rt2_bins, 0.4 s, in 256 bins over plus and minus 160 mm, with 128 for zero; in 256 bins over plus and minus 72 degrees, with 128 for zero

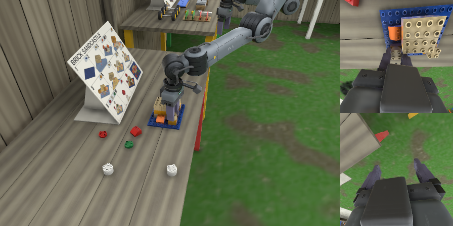R 391 39 139, 0 0 -100, 0 -100 0, 94. L 289 753 46, 0 0 -100, 12 -99 0, 30. Base. Camera -108 1413 660, 42 -67 -62, -85 -53 0

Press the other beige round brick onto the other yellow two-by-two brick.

0 128 128 128 128 128 128 0 128 129 132 128 128 128 132 128 128 128
